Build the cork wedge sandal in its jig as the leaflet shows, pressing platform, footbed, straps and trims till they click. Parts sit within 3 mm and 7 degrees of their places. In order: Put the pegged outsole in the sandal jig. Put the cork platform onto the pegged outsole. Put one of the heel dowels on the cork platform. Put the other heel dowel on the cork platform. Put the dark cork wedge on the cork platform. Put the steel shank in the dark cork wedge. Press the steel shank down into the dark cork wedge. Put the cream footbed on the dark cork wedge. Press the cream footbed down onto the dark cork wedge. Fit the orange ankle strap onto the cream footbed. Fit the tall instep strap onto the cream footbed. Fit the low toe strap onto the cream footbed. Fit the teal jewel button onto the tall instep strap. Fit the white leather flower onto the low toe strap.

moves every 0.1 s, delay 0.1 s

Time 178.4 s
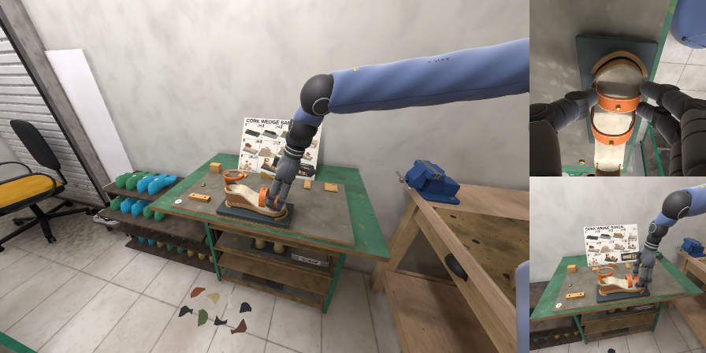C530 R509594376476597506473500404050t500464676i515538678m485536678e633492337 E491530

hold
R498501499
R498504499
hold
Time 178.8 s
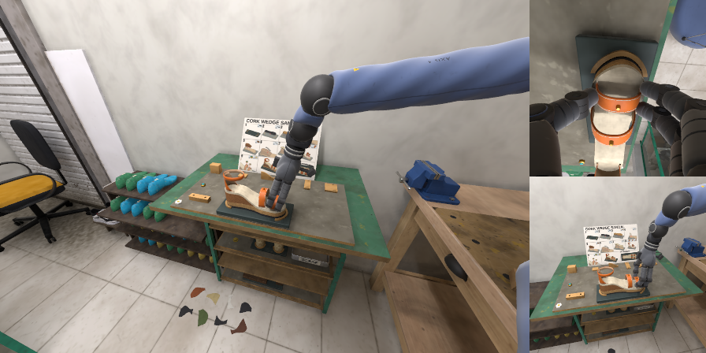C530 R509595376476597506473500404050t500464676i515538678m485536678e633493337 E491530

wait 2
Rt500524493i500481496m500482496
Rt500516498i500485499m500489499
Rt500493506i500504503m500505503
Rt500463506i500537504m500538504
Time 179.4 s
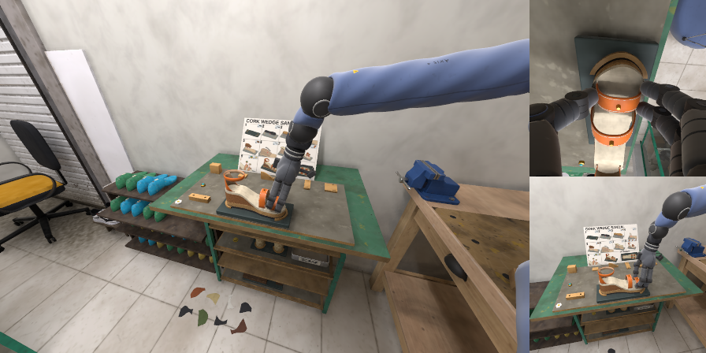C530 R509595376476597507473500404053t500463678i515539679m485537679e633493337 E491530

Rt500447500i500543502m500544503
Rt500455495i500539497m500540497
Rt500478494i500521495m500521495
Rt500492497i500512496m500513496
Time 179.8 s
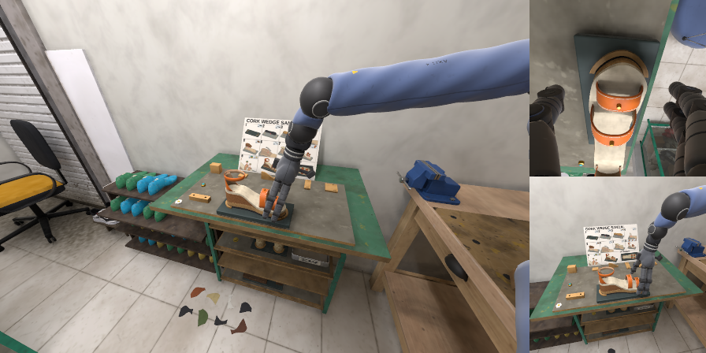C530 R509596376476597506473500404149t500412678i515583680m485583680e633493337 E491530

Rt500496499
hold
R499498499t500504500i500496500m500496500
R499490499t500512500i500488500m500488500
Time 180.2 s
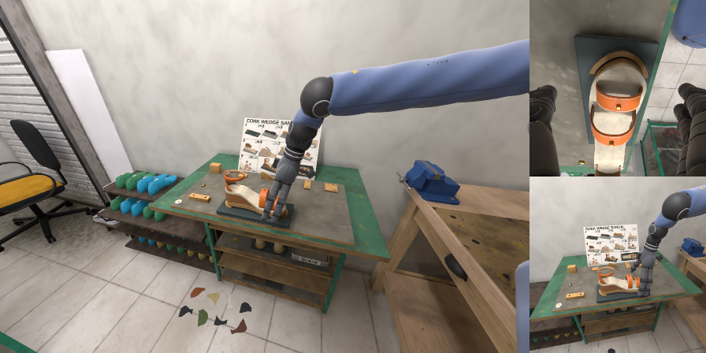C530 R509596376476597506473500404152t500409677i515589678m485589678e633493337 E491530

R499480499
R498471499501500500500t500510499i500490499m500490499
R496466500502500500500t500507499i500490499m500490499e499484489
R490458504505501498500t500506500i500489500m500489500e490475490
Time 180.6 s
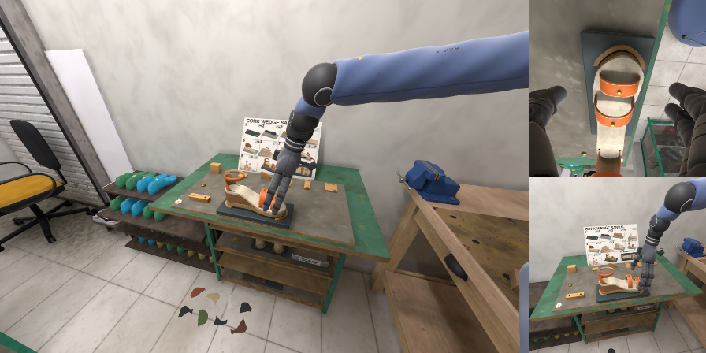C530 R509585376475597508473501404128t500423677i515574678m485574678e633488334 E491530

R481451508510501497500t500506500i500488500m500488500e480469492
R469453514515502498500t500507500i500488500m500487500e471467495
R461461520520503499500t500508500i500488500m500488500e465468498
R455470524522503501500t500508500i500488500m500488500
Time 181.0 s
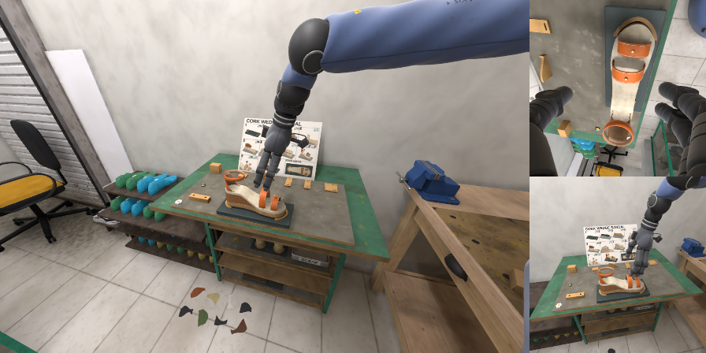C530 R497566384479594528470521407105t500431677i515559678m485559678e620474332 E491530

R452478527521502503500t500508500i500488500m500488500
R449487530516501504500t500509500i500488496m500488496e461491515
R449494530510500505500t500509500i500488491m500488491e461497518
R448499531506500505500t500510500i500487484m500487484
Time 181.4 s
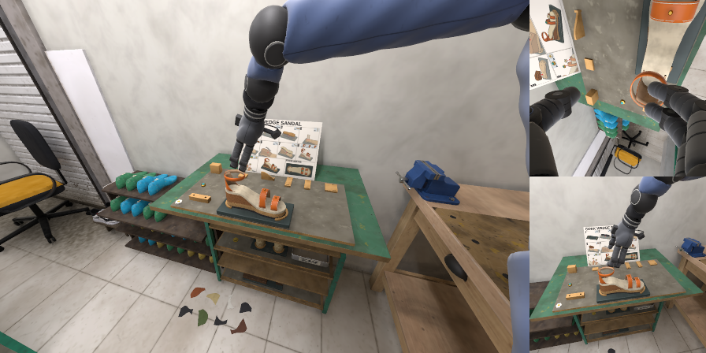C530 R476560397475584548468540414080t500442677i515544674m485544674e602468337 E491530

R448505532503500504500t500510500i500488486m500488486
R448511532501499503500t500511495i500490491m500489491
R450516531498499502500t500512489i500490497m500490497e457516526
R451522530492499499500t500512484i500494499m500494499e447516525
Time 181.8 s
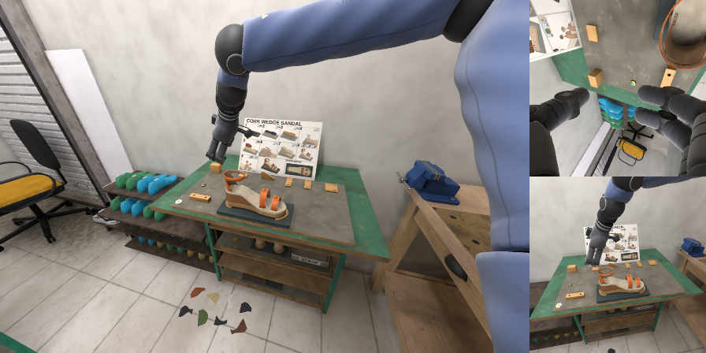C530 R455564410472583548467538414051t500456672i515530660m485529660e583472348 E491530

R453526529485500495500t500512486i500495499m500495499
R458529527482500491500t500510492
R465530523483500490500t500507497i500498500m500498500e428526521
R470532519484500490500t500506499e428530518
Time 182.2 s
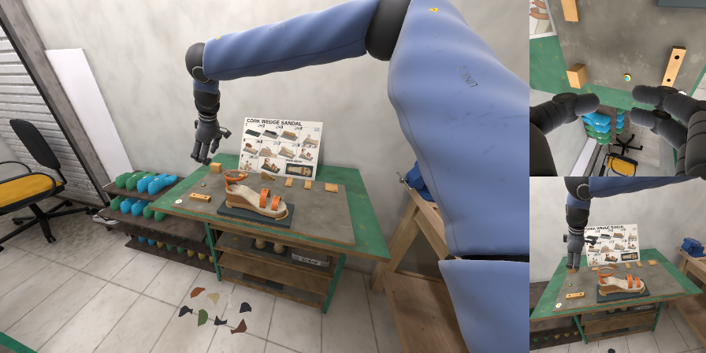C530 R438577422482595525470520407033t500469659i515525660m485525660e554480357 E491530

R475536516485500490500t500505500e427531512
R477538513487500490500e424531506
R480542510490500492500e432533504
R485546508492500493500
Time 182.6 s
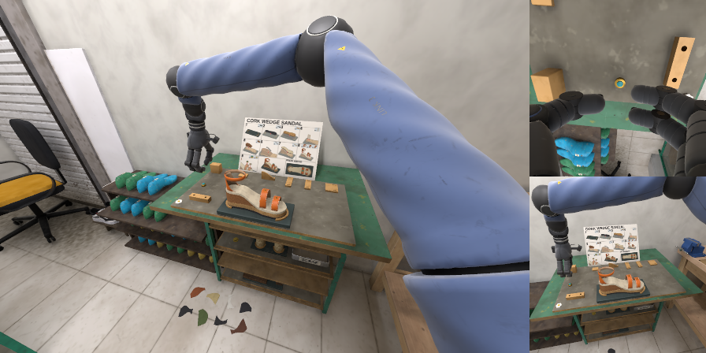C530 R428594427496600505472503404028t500474658i515524660m485524660e524492361 E491530

R492541505496500495500
R496530502499500498500
R500515500
hold
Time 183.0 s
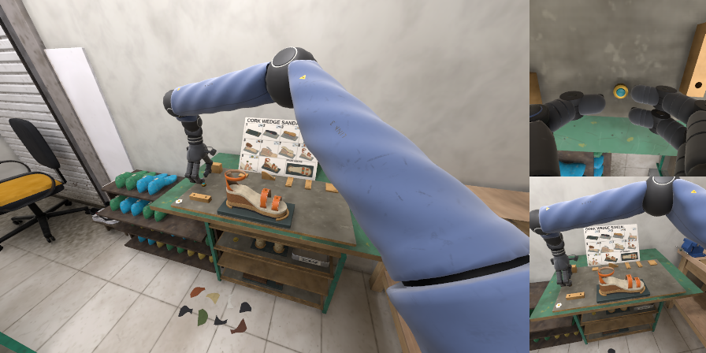C530 R427607429500600500472500404028t500474658i515524660m485524660e515501362 E491530

hold
hold
hold
R499499499
R499502498
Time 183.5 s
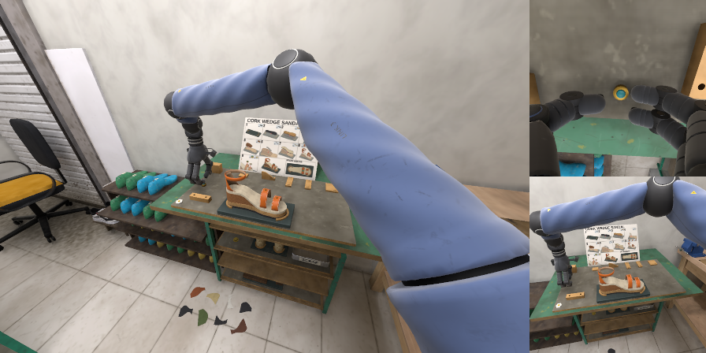C530 R426607429500600500472500404028t500474658i515524660m485524660e516501363 E491530

R500510496
R500516496
R500516497
R500511499
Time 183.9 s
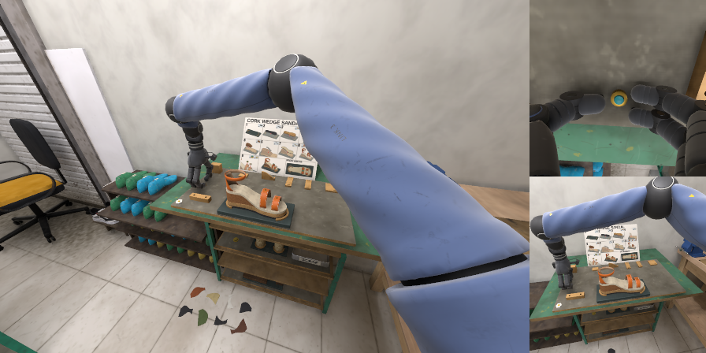C530 R426613428500600500472500404028t500474658i515524660m485524660e516504364 E491530

hold
R499500499
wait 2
Rt500504500i500496500m500495500
hold
